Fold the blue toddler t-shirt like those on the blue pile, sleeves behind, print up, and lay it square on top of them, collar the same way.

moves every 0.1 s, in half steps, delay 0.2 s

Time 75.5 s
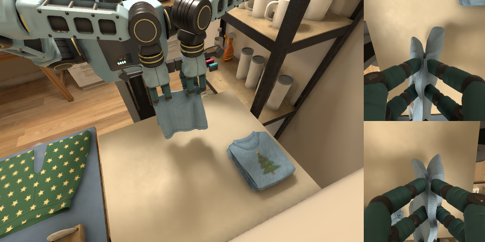C551 R479592346499600500469500595001t520497631i519513631m481518629r481500629e401525337 L504592354498600500531500405002t518508630i519490631m481488632r481506631e548538416

B501502500
B503503501
B504504501
B504505501
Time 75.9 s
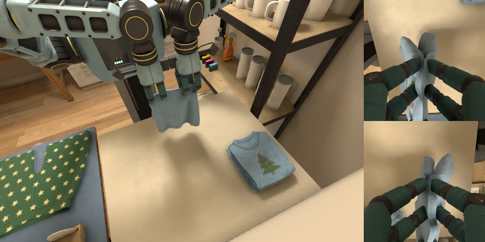C551 R477591346501600500469500595001t520497631i519513631m481518629r481500629e402525338 L502591355500600500531500405002t518508630i519490631m481488632r481506631e548538416

B504505501
R495498503 B504505502
B504506502
B505507502
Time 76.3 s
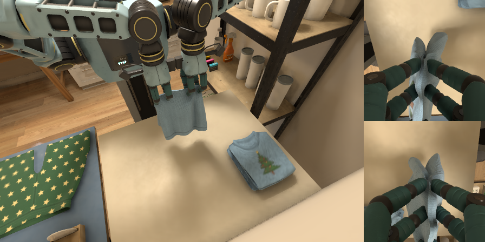C551 R480591346501600500468500595001t520497631i519513631m481518629r481500629e405525337 L505591354499600500532500405002t518508630i519490631m481488632r481506631e551538416

B506507502
B506507502
B506508502
L497498503 B506508502
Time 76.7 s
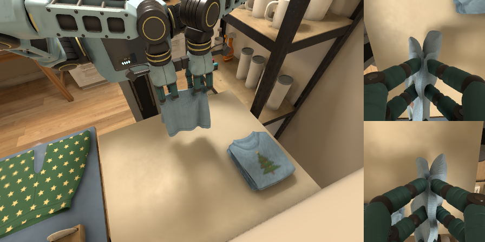C551 R485592345500600500468500595001t520497631i519513631m481518629r481500629e409525336 L509592354499600500532500405002t518508630i519490631m481488632r481506631e554538416

B506508503
B506509503
B507509502
B507508502
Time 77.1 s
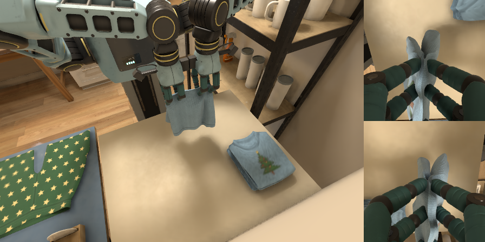C551 R490591345501600500467500594001t520497631i519513631m481518629r481500629e414525335 L514592354499600500533500406002t518508630i519490631m481488632r481506631e559538416

B506508503
B506508503
B506508502
B506508502
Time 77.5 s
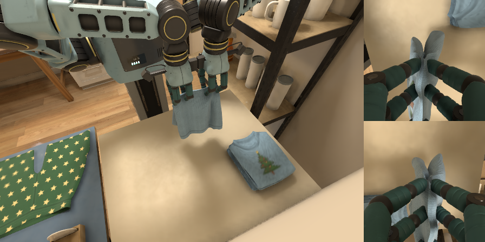C551 R495592345500600500466500594001t520497631i519513631m481518629r481500629e419525334 L519592354499600500534500406002t518508630i519490631m481488632r481506631e563538416

B506508502
B506507502
B505507502
B505506502
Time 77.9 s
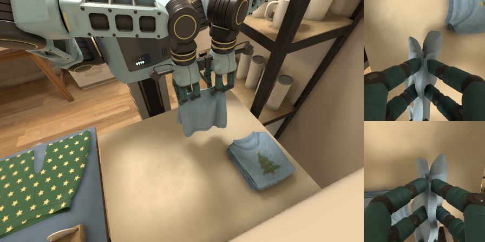C551 R500591344500600500466500594001t520497631i519513631m481518629r481500629e424525333 L524592353499600500534500406002t518508630i519490631m481488632r481506631e568538416

B505506501
B504505501
B503505501
B503504502
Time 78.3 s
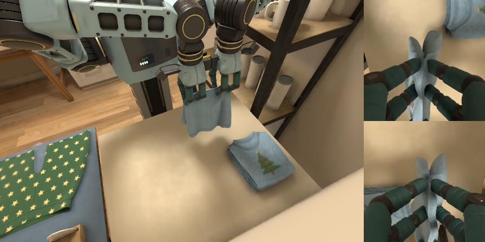C551 R504591344500600500465500594001t520497631i519513631m481518629r481500629e428525332 L528591353499600500535500406002t518508630i519490631m481488632r481506631e572538416

B503503501
B502502501
B501502500
hold
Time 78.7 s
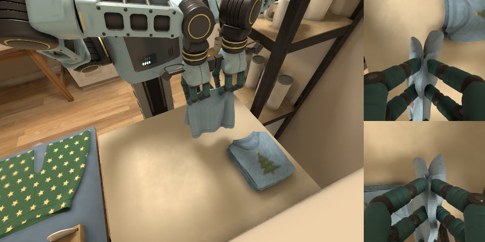C551 R506591344500600500465500594001t520497631i519513631m481518629r481500629e431525332 L530592353499600500535500406002t518508630i519490631m481488632r481506631e574538416

hold
hold
hold
hold
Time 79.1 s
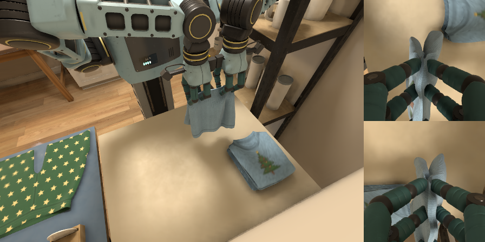C551 R506591344500600500465500594001t520497631i519513631m481518629r481500629e431525332 L531592353499600500535500406002t518508630i519490631m481488632r481506631e574538416

hold
hold
hold
hold
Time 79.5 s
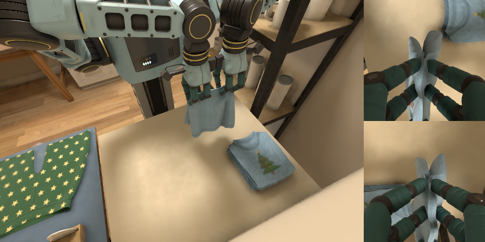C551 R506591344500600500465500594001t520497631i519513631m481518629r481500629e431525332 L530592353499600500535500406002t518508630i519490631m481488632r481506631e574538416

hold
hold
hold
hold
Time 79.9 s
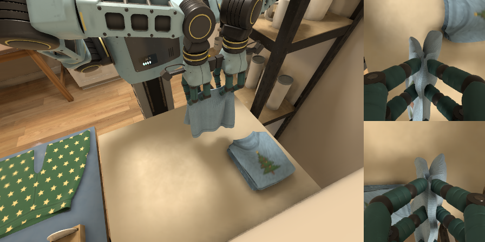C551 R506591344500600500465500594001t520497631i519513631m481518629r481500629e431525332 L530592353499600500535500406002t518508630i519490631m481488632r481506631e574538416

hold
hold
hold
hold
hold
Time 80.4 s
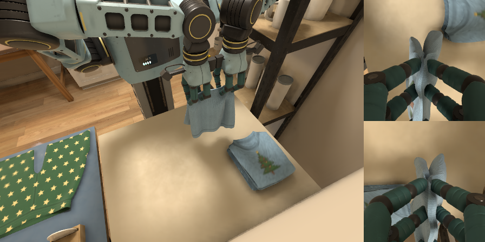C551 R506591344500600500465500594001t520497631i519513631m481518629r481500629e431525332 L530592353499600500535500406002t518508630i519490631m481488632r481506631e574538416

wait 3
L496498501500500500500 B500500501
R495498503500500500500 L496498501500502500500 B501499503
R493498506500502500500 L495500503 B503497506
R489500507500504500500 L492500502500504500500 B504496508
R487500505500506500500 L488500503500504500500 B505495510
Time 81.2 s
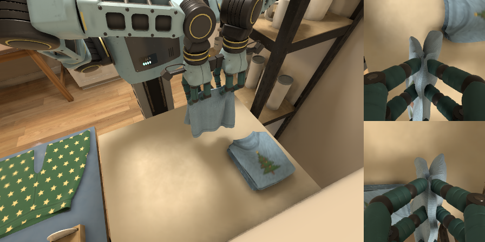C551 R507591344500600500465500593001t520497631i519513631m481518629r481500629e431525332 L531591353499600500535500406002t518508630i519490631m481488632r481506631e574538416

R484500508500506500500 L486498503500506500500 B506494513
R483498513500508500500 L485498506500508500500 B507493516
R481498513500508500500 L483498506500510500500 B507492517
R479498516500510500500 L483500506500510500500 B508491519
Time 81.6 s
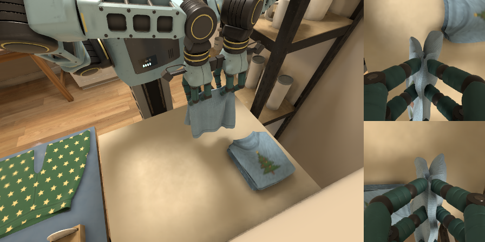C551 R507592343500600500464500593001t520497631i519513631m481518629r481500629e432525328 L531592353499600500536500407002t518508630i519490631m481488632r481506631e574538417

R475498517500510500500 L481498507500510500500 B509491520
R475500517500510500500 L479500505500510500500 B510490521
R475500517500512500500 L479500507500512500500 B510490522
R473500517500512500500 L479500507500512500500 B510490523
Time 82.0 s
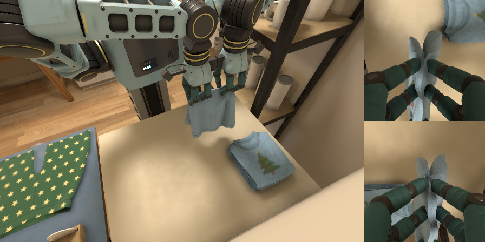C551 R507591343500600500464500593001t520497631i519513631m481518629r481500629e434524322 L531591353499600500536500407002t518508630i519490631m481488632r481506631e572538418

R474498519500512500500 L477498508500512500500 B510490523
R474498519500512500500 L477498508500512500500 B510489523
R474498519500512500500 L477498508500512500500 B510490523
R473498517502512500500 L479500505500512500500 B510490522
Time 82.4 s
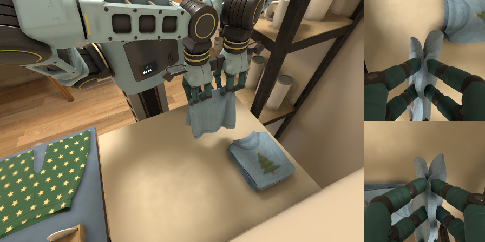C551 R507591343501600500464501593001t520497631i519513631m481518629r481500629e437522315 L531592353499600500536500407002t518508630i519490631m481488632r481506631e570537419

R475498517500512502500 L481500507500512500500 B510491521
R477498516500510500500 L481500507500510500500 B509491519
R479500516500510500500 L483498506500510500500 B508492518
R481500515500508500500 L483498506500510500500 B507493516
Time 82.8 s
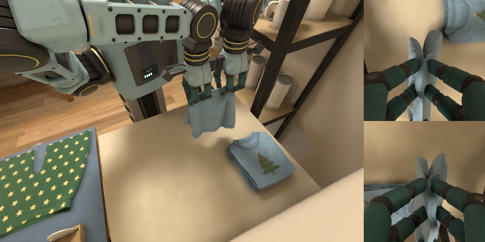C551 R507591343500600500464500593001t520497631i519513631m481518629r481500629e440521308 L531592353499600500536500407002t518508630i519490631m481488632r481506631e569537419

R481500513500508500500 L485498506500508500500 B506494514
R484498510500506500500 L487500505500506500500 B505494512
R488498509500506500500 L489500505500506500500 B504495509
R489498507 B503497506
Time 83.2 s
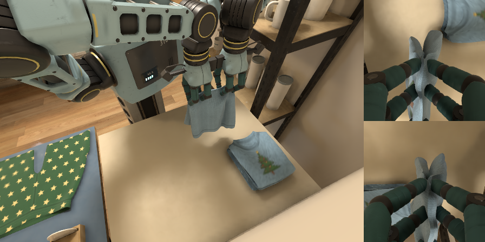C551 R507592343501600500465500594001t520497631i519513631m481518629r481500629e443520304 L531591353499600500535500406002t518508630i519490631m481488632r481506631e567537420

L492498502 B502499504
L497498503
R497500503500500500500
hold
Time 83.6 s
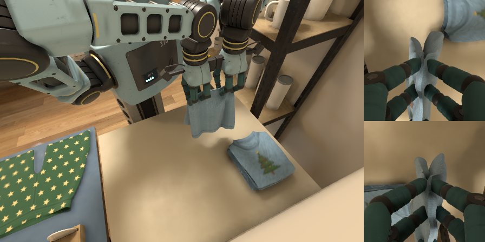C551 R506591343501600500465500594001t520497631i519513631m481518629r481500629e444519302 L530592353499600500534500406002t518508630i519490631m481488632r481506631e567537420

hold
hold
hold
hold
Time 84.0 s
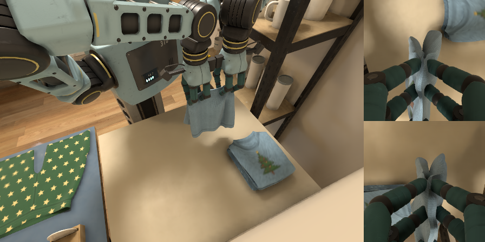C551 R506592344500600500465500594001t520497631i519513631m481518629r481500629e444519302 L530591353499600500534500406002t518508630i519490631m481488632r481506631e567537420

hold
hold
hold
hold
